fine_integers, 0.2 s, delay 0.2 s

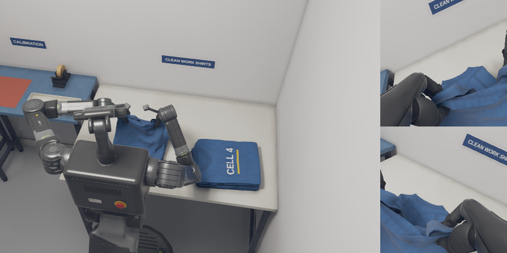R 462 -87 990, -7 28 -96, 100 1 -7, 0, tips 15 36 126, 21 51 126, 6 51 127, -13 48 122, -27 49 109. L 457 71 990, -6 -27 -96, -100 -1 7, 0, tips 14 -44 122, 24 -55 126, 4 -54 125, -13 -49 122, -28 -51 109. Base. Camera -767 -375 2444, 65 6 -76, 14 -99 4
46206,-8669,99022,-20375,-20369,-2173,16,1513,3599,12555,2100,5088,12582,555,5141,12662,-1262,4763,12217,-2707,4914,10934,45719,7121,99013,20597,-20290,2196,0,1436,-4426,12229,2415,-5453,12572,386,-5438,12504,-1265,-4876,12178,-2754,-5054,10941,0,0,0

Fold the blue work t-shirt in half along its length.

48213,-8406,96650,-20035,-19686,-940,0,1921,7204,10865,1900,3115,11658,510,4038,12073,-1254,4758,12198,-2751,4980,10932,47711,7275,96663,20215,-19590,953,0,1840,-6867,10959,1974,-3846,11832,452,-4634,12097,-1264,-4952,12175,-2757,-5048,10941,-20,-1,-1
